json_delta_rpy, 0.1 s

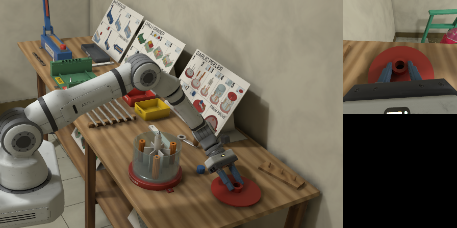R 755 -90 30, 29 -79 -54, -94 -35 1, 40. Camera 57 -1136 933, 34 82 -47, 94 -33 9

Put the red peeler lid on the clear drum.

{"arm": {"position": {"x": 0.2, "y": 0.0, "z": 4.6}, "grip": 0.28}}
